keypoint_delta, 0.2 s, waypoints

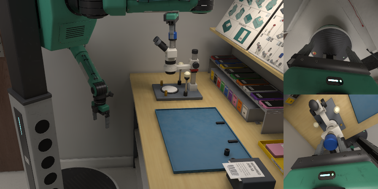R 170 356 1485, 6 100 0, -28 2 -96, 43. L -222 844 1399, 0 100 0, 68 0 -73, 110. Base. Camera 1494, 1 43 90, 100 -2 0

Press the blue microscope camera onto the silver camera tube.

R503503501496501491502500510 L502500501499499500499499500 B500500500
